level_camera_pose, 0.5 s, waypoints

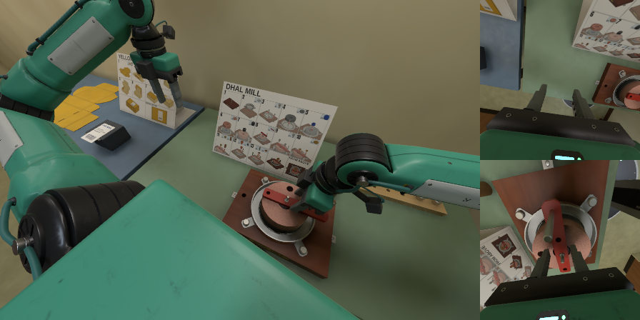R 159 411 201, -22 97 11, -43 1 -90, 41. L -206 247 438, 0 100 0, 91 0 -40, 53. Base. Camera 548, 0 76 64, 100 0 0
R540603300478597511457501410041 L448562360500600500591500460053 B500500500

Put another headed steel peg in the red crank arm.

R583599315485599503483501401041
